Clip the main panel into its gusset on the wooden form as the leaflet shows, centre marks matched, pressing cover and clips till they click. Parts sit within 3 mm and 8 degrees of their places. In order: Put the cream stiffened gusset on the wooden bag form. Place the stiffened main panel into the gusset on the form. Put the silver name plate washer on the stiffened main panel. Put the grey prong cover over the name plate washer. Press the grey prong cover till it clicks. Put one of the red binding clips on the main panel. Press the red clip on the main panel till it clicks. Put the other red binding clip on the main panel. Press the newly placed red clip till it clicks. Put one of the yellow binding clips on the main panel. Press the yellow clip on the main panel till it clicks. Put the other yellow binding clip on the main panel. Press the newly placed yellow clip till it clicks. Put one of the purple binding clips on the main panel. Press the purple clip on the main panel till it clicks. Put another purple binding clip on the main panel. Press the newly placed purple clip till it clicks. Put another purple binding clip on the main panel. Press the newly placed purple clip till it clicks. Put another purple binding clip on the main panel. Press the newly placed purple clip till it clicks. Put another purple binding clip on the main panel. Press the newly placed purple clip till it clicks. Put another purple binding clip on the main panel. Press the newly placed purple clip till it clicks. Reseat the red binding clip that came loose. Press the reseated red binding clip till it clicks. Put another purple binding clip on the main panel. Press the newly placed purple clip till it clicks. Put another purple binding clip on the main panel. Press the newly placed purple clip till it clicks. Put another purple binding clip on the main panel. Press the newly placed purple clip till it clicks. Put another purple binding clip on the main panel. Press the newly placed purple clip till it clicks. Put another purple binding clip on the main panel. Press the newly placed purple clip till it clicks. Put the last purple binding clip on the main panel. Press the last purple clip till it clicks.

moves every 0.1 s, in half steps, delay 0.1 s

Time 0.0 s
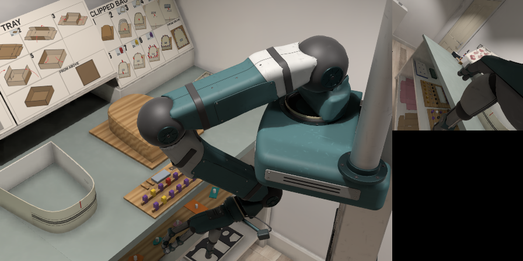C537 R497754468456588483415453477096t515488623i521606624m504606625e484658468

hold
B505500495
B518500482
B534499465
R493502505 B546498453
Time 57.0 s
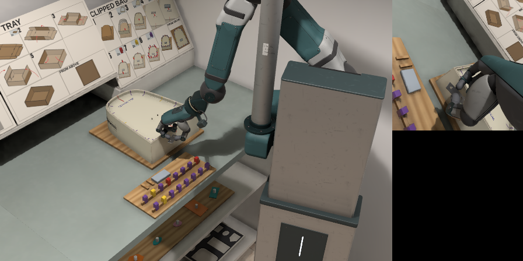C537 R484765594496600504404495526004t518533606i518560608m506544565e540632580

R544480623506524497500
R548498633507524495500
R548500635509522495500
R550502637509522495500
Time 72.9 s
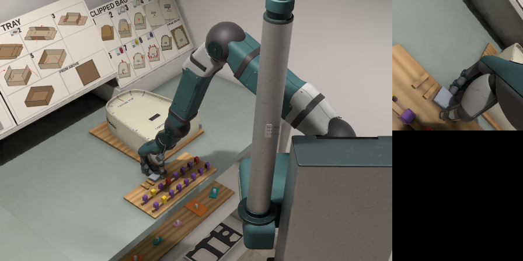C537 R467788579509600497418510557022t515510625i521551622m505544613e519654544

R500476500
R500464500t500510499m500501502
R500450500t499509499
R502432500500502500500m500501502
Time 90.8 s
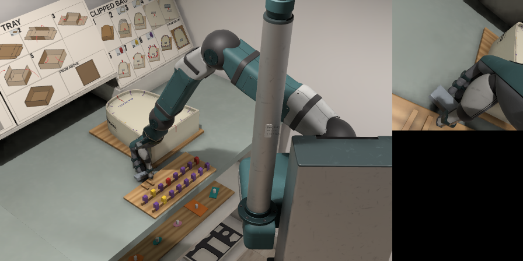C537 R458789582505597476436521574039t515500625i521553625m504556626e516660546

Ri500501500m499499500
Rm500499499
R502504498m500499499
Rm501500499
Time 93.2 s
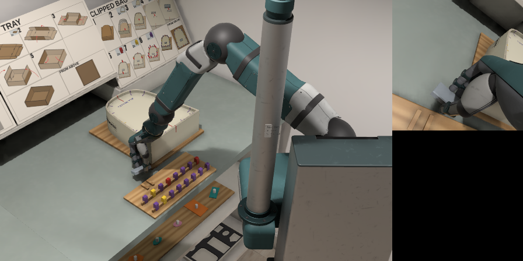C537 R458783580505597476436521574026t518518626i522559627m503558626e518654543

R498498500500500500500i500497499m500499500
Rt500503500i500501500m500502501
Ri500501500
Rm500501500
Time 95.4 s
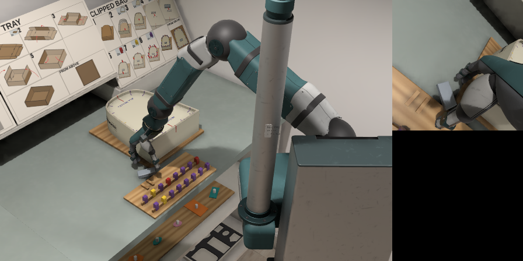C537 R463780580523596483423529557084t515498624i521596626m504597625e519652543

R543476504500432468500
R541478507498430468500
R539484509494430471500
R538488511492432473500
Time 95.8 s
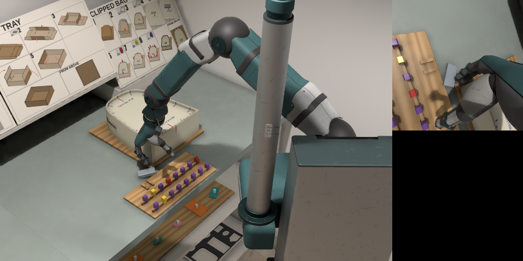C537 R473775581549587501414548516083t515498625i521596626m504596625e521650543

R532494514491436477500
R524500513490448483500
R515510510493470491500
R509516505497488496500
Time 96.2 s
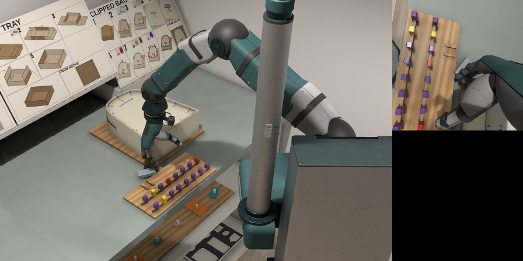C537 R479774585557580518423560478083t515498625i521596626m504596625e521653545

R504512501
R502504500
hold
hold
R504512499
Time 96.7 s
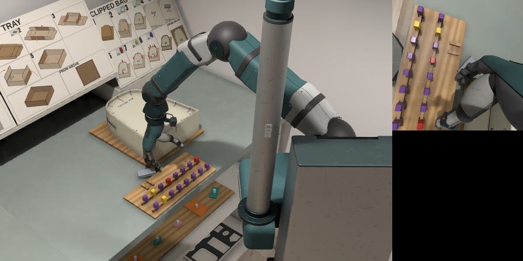C537 R480776585557580519424560475083t515498625i521596626m504596625e520654546

R506524501
R504526499
R498520498
R489512495
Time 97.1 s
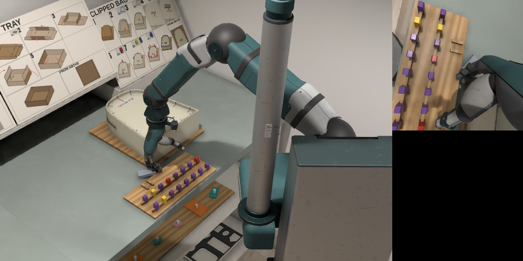C537 R481779585557580519424560475083t515498625i521596626m504596625e520657547

R485504494
R481502494
R479502495
R479504493i500503499
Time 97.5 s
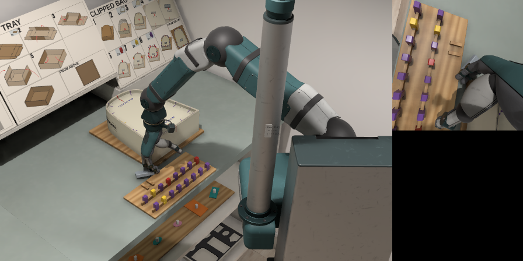C537 R479781584557580519424560475082t515498625i521594626m504595625e518659547

R479506493
R481508494i500505499
R481510494i500507499
R481510494i500509499
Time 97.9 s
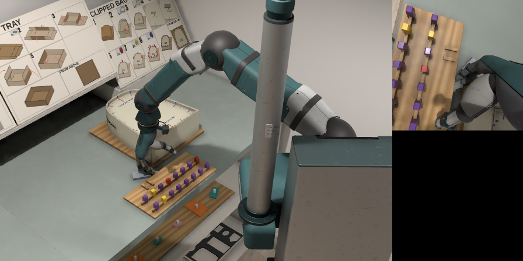C537 R474782583557580519424560475079t515498625i521591626m504594625e516661546

R483508494i500506499m500506501
R491508495
Rm500508500
Ri500505499m500509500
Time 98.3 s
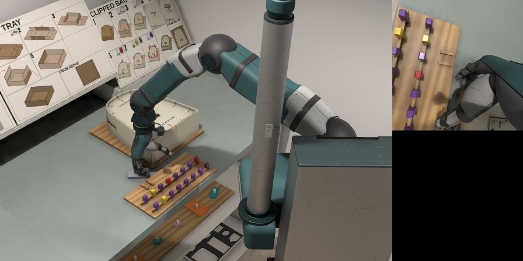C537 R471782582556580519423560476080t515498625i521595626m504591625e515662545

Ri500505499m500510500
R502506500m500511500
R502500500498502498500i500505499m500512500
R504496499498506498500m500512499
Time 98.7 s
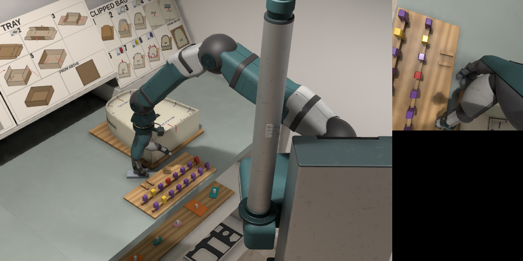C537 R471782582556580519423559476082t515498625i521597625m504593626e515662545

R508498497498520498500i500501500m500511499
R514502496498534498500i500497500
R514504496498536498500i500496501
R510506497500530498500m499503500
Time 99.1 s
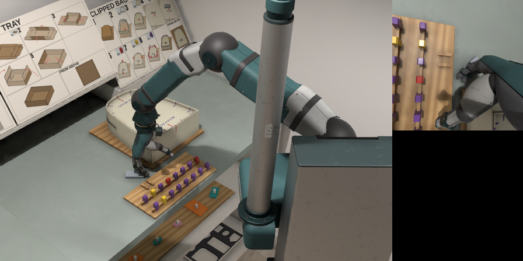C537 R472781581559580509421560488087t515498625i521598625m504601625e515661545

R504508497500518500500m499501500
R496510501500506500500m499499500
R489510506500492498500m499499500
R481508513498480498500m499500500
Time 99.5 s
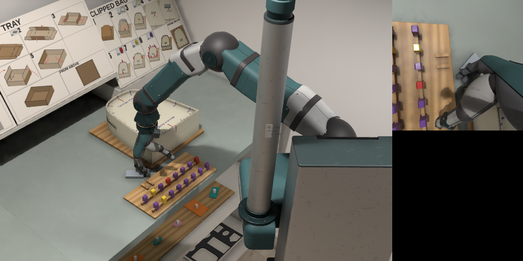C537 R472782580559580504420559496084t515498625i521596626m505597625e516661545

R476506515498474498500
R472504516500472498500
R472504516500470498500
R470504514500470498500m499506500
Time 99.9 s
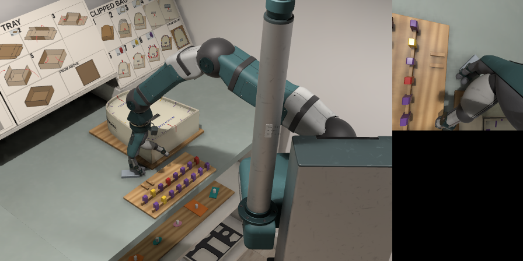C537 R467782584558580515422560481082t515498625i521596626m504594626e514665546

R469504512500470498500m499507499
R469504510500470498500
R469504508500470498500m500507499
R469506506500470498500
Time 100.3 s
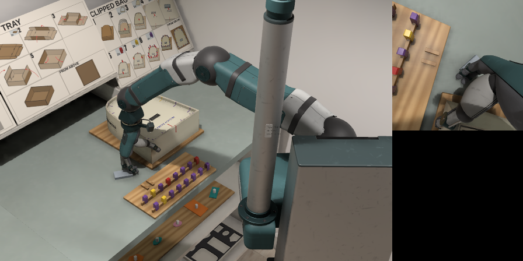C537 R461782586554580526428560465083t517497625i521596626m503594625e511671545

R465504507500470500500t495501500
R461504509500468498500m500508500
R459504509497468496500t488501500
R461504507498468498500t483502501
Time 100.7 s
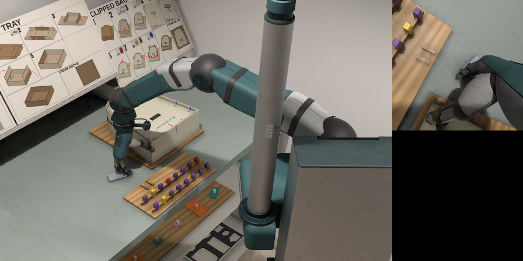C537 R455782587547580537436560452084t534496623i521596626m504594625e509676544

R454504504498466498500m500509499
R450502503497464496500t468504503m500510499
R446502501497462494500t459507504m500512499
R453504496497462492500t467506502
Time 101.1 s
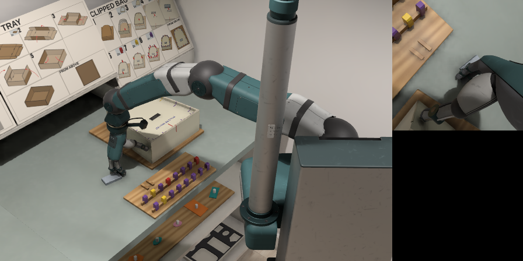C537 R447782588537580547445560441087t525496625i521596626m504599625e507680543

R472506490497464494500t495501500m499502500
R476506489497468496500t505498500
R475506491500474498500m500501500
R479506491500478498500t504499500
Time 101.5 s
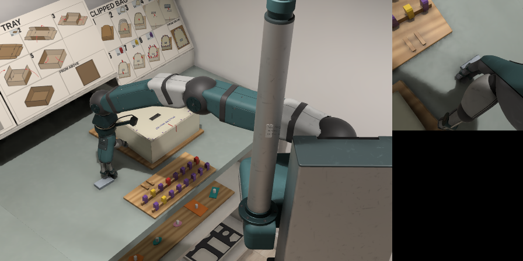C537 R439782586528580553462560430083t512498625i521596626m504596625e505690540

hold
R497506496
R500506500500498500500
hold
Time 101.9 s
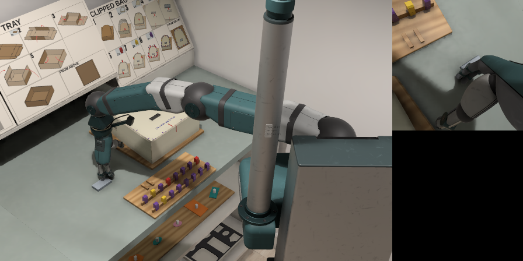C537 R437782586524580555468560427083t515498625i521596626m504595625e504694539

hold
R502492500t500505500i500495500m500496500
R502480498500504500500t500511500i500489500m500489500
R495474493503518506500t500511500i500489500
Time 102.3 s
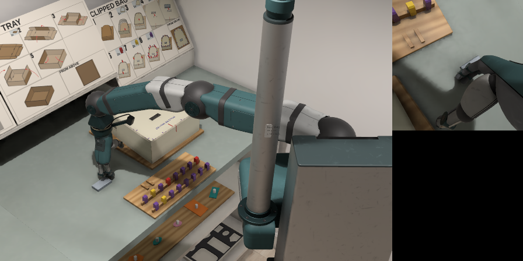C537 R437781585524580555468560427078t515500625i521593626m504594625e504693539

R492480487506536513500t500510500i500490500m500488500
R487490481507556521500t500508500i500496500m500495500
R485498480506568528500t500503500i500496500m500495500
R485502476502574530500t500503500i500497500
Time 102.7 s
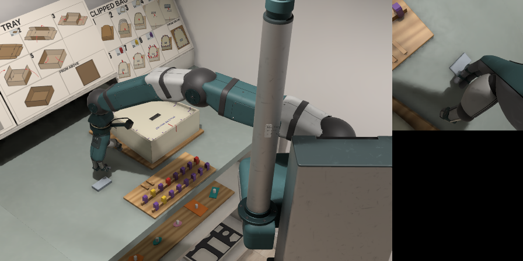C537 R435778582531581550441558443054t515513625i521582626m504581626e504682538

R485502476498574533500
R485502476495572535500t501513499i500491499m500495499
R485502476493572537500t500503499i500497499m500498499
R487502476489570540500t500498500i500502500m500501500
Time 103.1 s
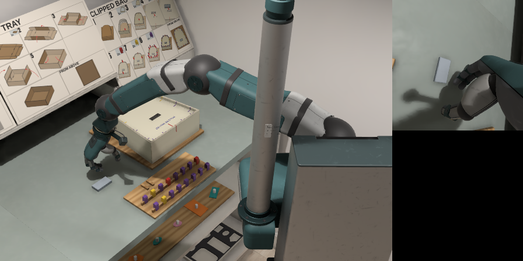C537 R432779577532589531409539483041t516520624i521575625m504576625e506672536

R489502475485568542500
R491502475481566543500
R493504477477564543500
R496506482477558541500
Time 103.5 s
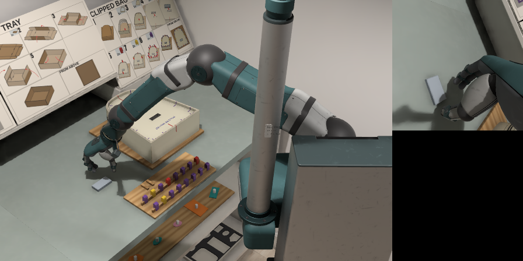C537 R429780571514599509404511527049t515515625i521579626m504578625e508664534

R496508486478548535500
R499518490487528522500
R499524492493512509500
R497518496
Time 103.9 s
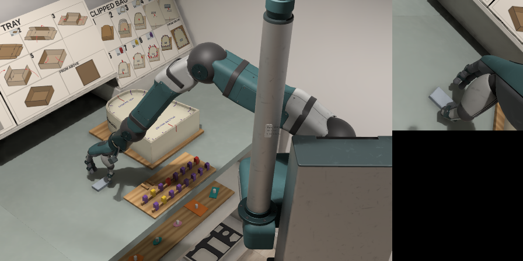C537 R428782568493600495415497553049t515515625i521579626m504578625e508662534

hold
hold
hold
R502508498
R502518498
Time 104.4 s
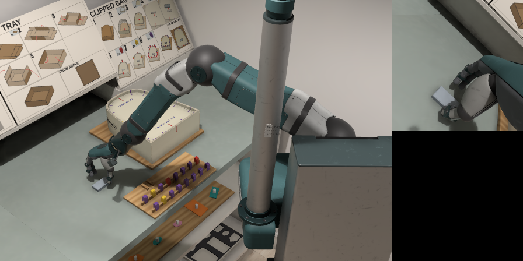C537 R427784568493600495416497554049t515515625i521579626m504578625e507664534

R502524498
R500522500500500498500
R500518500
R500514500
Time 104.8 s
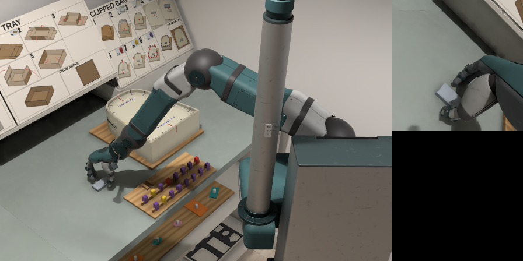C537 R428788568494600494415498553049t515515625i521579626m504578625e506667534

hold
hold
hold
R502500500t500506500i500495500m500495500
hold
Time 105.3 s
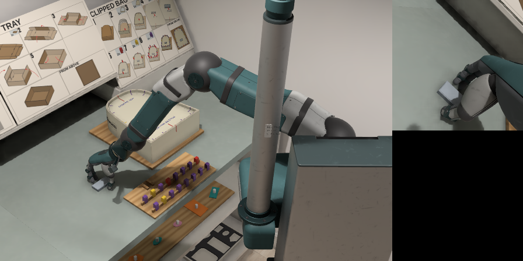C537 R428790568494600494415498553049t515515625i521579626m504578625e506669534

Ri500495500m500495500
Rt500505500i500494500m500495500
Rt500504500i500494500m500495500
Rt500504500i500494500m500495500
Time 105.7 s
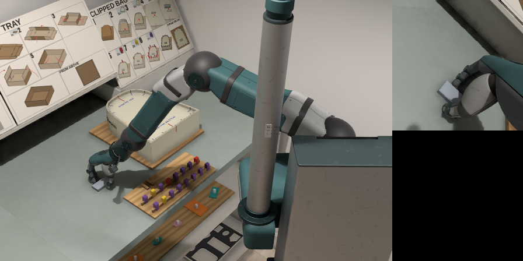C537 R428790568494600494415498553037t515521625i521573626m504572625e506669535

Rt500505500i500494500m500495500
Rt500505500i500494500m500495500
Rt500500499i500499500m500495500
Rt500503499i500497499m500499500
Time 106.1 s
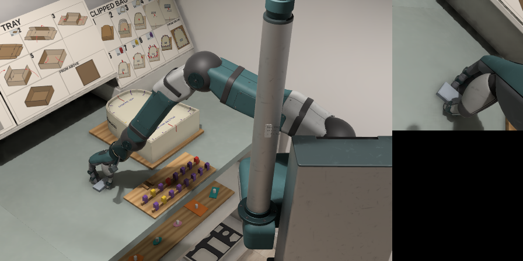C537 R428790568494600494415498553027t515524625i521567626m504566625e506669535

Rt501510498i500493498m500499499
Rt501518496i500489497m500497498
Rt502522494i499487496m500495497
Rm500494498
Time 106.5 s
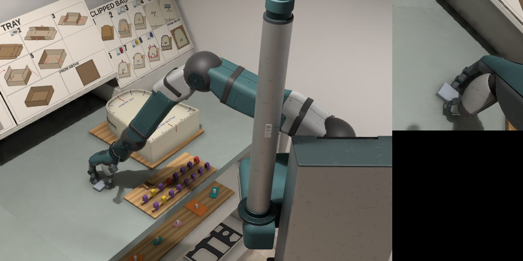C537 R428790568494600494415498553026t515525624i521566626m504566625e506669535

Rt502519495
Ri500486496
hold
hold
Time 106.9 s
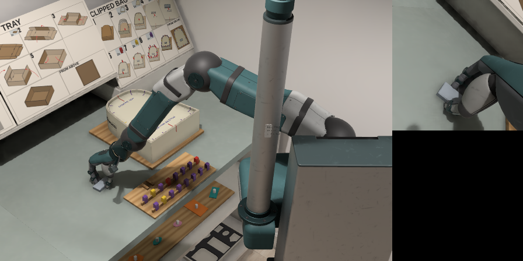C537 R428790568494600494415498553025t515526624i521566626m504565625e506669534

R500494500
R500488500
R500480500
R502478500t502518495i499490497m500493498
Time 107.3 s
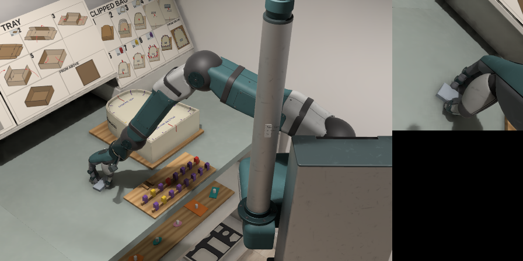C537 R428789568494600494415498553021t515528624i522562625m504565625e506668534

R500480500
R500482500t500501500i500499500m500499500
R500488500t499495502i500502501m500501501
Rt499497502i500501501m500501501
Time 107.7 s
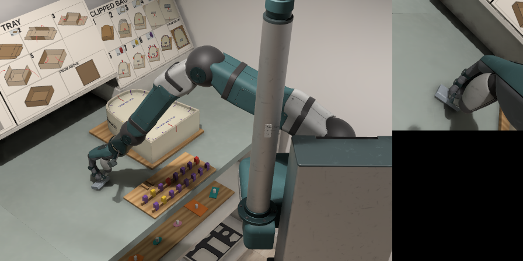C537 R428784568494600494415498553000t517542620i521554623m504558623e507664534

Rt499496503i500502502m500498501
Ri500501502m500497501
Rt500500502i500499501m500497501
Rt500503501i500496501m500496501
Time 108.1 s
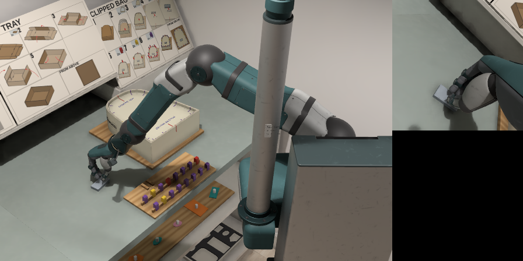C537 R428784568494600494415498553005t515537624i521557625m504558625e507664534

Rt500504500i500495500m500496500
Rt499500500i500501501m500495499
Rt499486503i500518503m501490489
Rt499468503i498536503m501485471
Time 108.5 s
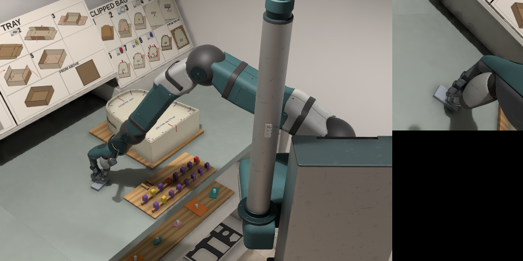C537 R428784568494600494415498553000t515539625i521553626m504554625e507664534

Rt501462500i495544497m501491458
Rt502470498m501499465
Rt501476495i496518495
Ri498511497
